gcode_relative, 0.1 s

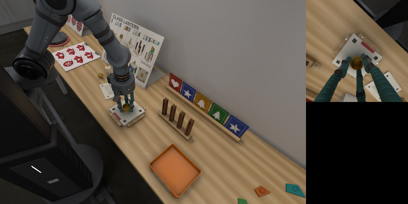R -44 -448 843, 0 1 -100, -21 98 1, 42. Base. Camera -571 -370 1490, 60 -25 -76, -36 -93 2

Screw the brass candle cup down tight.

G91 G1 X0.0 Y0.0 Z0.0 A0.0 B0.0 C0.0 S2.0
